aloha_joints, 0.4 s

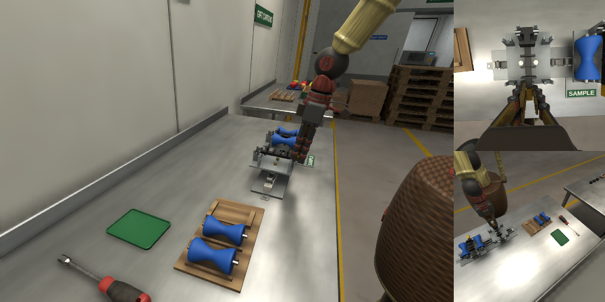R joints -12 -2 41 113 5 21 -16, 456 102 99, 12 6 -99, 41 -91 0, 13. Torso joints 276. Base. Camera 156 702 411, 65 -62 -44, -68 -74 3
[-0.215, -0.039, 0.717, 1.966, 0.084, 0.366, -0.282, 0.10, 0.276, 0.000, 0.000, 0.000]

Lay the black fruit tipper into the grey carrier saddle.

[-0.215, -0.037, 0.717, 1.965, 0.082, 0.365, -0.279, 0.19, 0.276, 0.000, 0.000, 0.000]
